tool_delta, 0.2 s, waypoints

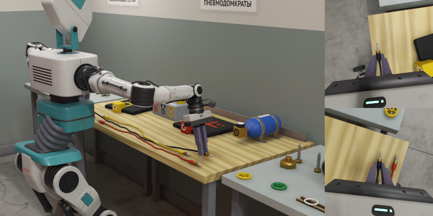R 170 667 1839, 16 97 -20, -73 -2 -68, 16. L -453 644 2585, -15 97 21, 80 -1 60, 16. Base. Camera 708, 0 25 97, 100 0 0

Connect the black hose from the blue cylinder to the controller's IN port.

R507500477500501483484 L511496446497501513484 B500500500
